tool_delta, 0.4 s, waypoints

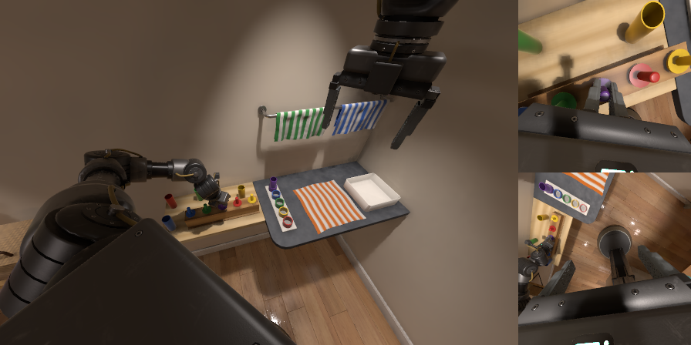R 183 162 281, 0 100 0, 82 0 -57, 110. L -178 687 506, 10 94 33, 96 0 -29, 15. Base. Head 35 44. Camera 780, 0 69 72, 100 0 0

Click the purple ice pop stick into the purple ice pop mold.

R500500500 L503500491500500500485
